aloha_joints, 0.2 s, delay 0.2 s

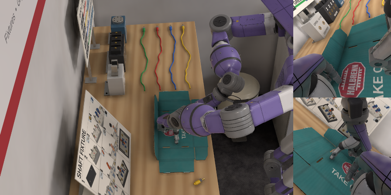R joints 103 9 -103 114 33 -83 95, 412 117 47, 8 3 -100, 95 31 9, 31, tips 15 15 108, 16 79 109, 6 44 74, -10 40 66. L joints -57 134 49 95 99 -19 -5, 542 163 17, 1 0 -100, -68 73 -1, 51, tips 14 -1 124, 15 -90 126, 6 -43 75, -10 -41 66. Torso joints 457. Base. Camera 335 1499 1498, 15 -71 -68, -99 -16 -6
[-0.988, 2.347, 0.857, 1.651, 1.730, -0.328, -0.088, 0.53, 0.014, -0.001, 0.124, 0.015, -0.090, 0.126, 0.006, -0.043, 0.075, -0.010, -0.041, 0.066, 1.800, 0.157, -1.792, 1.994, 0.575, -1.451, 1.665, 0.33, 0.015, 0.015, 0.108, 0.016, 0.079, 0.109, 0.006, 0.044, 0.074, -0.010, 0.040, 0.066, 0.457, 0.000, 0.000, 0.000]

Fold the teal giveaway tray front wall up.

[-1.024, 2.357, 0.852, 1.628, 1.728, -0.307, -0.101, 0.38, 0.016, -0.019, 0.124, 0.016, -0.076, 0.126, 0.006, -0.043, 0.070, -0.010, -0.041, 0.062, 1.806, 0.159, -1.786, 1.989, 0.584, -1.447, 1.656, 0.33, 0.015, 0.015, 0.108, 0.015, 0.078, 0.109, 0.006, 0.043, 0.074, -0.010, 0.040, 0.066, 0.456, 0.000, 0.000, 0.000]
